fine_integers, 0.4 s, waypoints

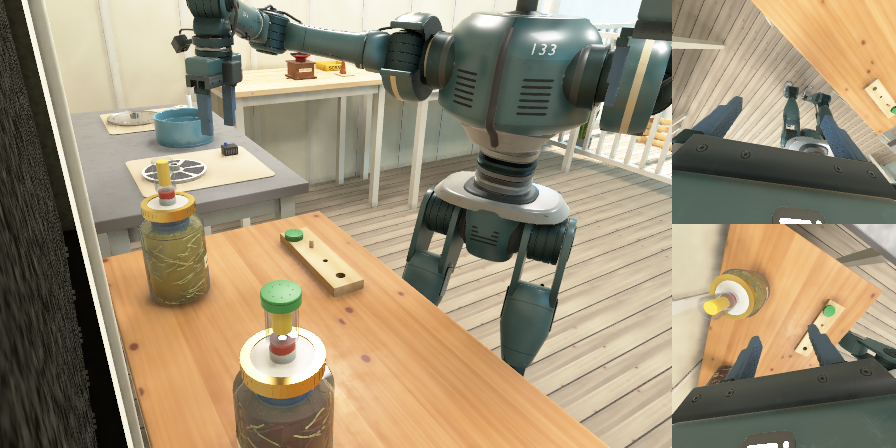R 428 -424 320, 2 0 -100, -98 -20 -1, 65. L 331 253 437, 0 0 -100, 0 -100 0, 110. Base. Camera 1072 226 568, -76 -46 -45, -53 85 2
42796,-42393,31954,-24332,19767,-244,6480,33069,25323,43686,31407,3,-15,11000,0,0,0

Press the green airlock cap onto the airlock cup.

33362,-39723,20156,-24335,19746,-86,6480,33075,25323,43697,31409,2,-4,11000,-12,-1,0
